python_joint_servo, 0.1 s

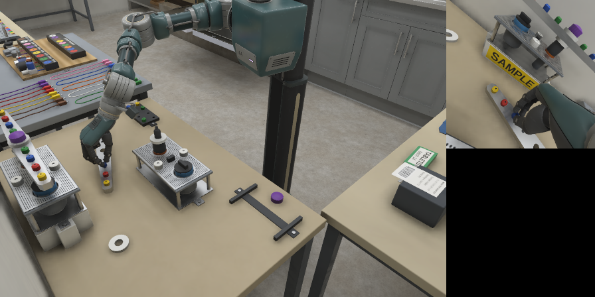R joints 85 12 -99 78 54 -61 65, 638 97 844, -1 -1 -100, 97 23 -1, 2, tips 15 38 125, 24 56 126, 6 56 125, -10 41 60, -21 40 54. Torso joints 631. Base. Camera 666 937 1458, -36 -71 -60, -89 46 -1
arm.servo_j([1.488, 0.217, -1.723, 1.369, 0.939, -1.062, 1.139])
arm.gripper.move(0.002)
arm.move_thumb(0.015, 0.038, 0.125)
arm.move_index(0.024, 0.056, 0.126)
arm.move_middle(0.006, 0.056, 0.125)
arm.move_ring(-0.010, 0.041, 0.060)
arm.move_little(-0.021, 0.040, 0.054)
torso.move(0.631)
base.move(0.000, 0.000, 0.000)

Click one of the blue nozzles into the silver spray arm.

arm.servo_j([1.482, 0.218, -1.726, 1.370, 0.932, -1.059, 1.143])
arm.gripper.move(0.000)
arm.move_thumb(0.016, 0.044, 0.123)
arm.move_index(0.024, 0.052, 0.125)
arm.move_middle(0.006, 0.053, 0.124)
arm.move_ring(-0.010, 0.042, 0.059)
arm.move_little(-0.021, 0.040, 0.055)
